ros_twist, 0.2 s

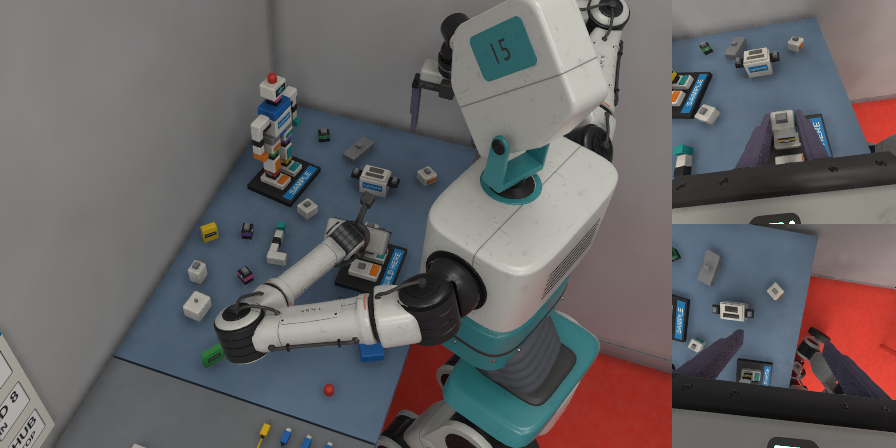R 376 -279 248, 1 -1 -100, -93 -37 0, 128. L 384 -41 96, 27 -68 -68, -93 -37 0, 36. Base. Camera -293 857 1389, 43 -50 -75, -75 -66 1

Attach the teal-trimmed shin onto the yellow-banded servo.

right_twist: {linear: {x: 0.000, y: 0.000, z: 0.000}, angular: {x: 0.00, y: 0.00, z: 0.00}}
right_gripper: {position: 0.128}
left_twist: {linear: {x: 0.003, y: -0.003, z: -0.049}, angular: {x: 0.03, y: 0.00, z: 0.00}}
left_gripper: {position: 0.026}
cmd_vel: {linear: {x: 0.000, y: 0.000}, angular: {z: 0.00}}
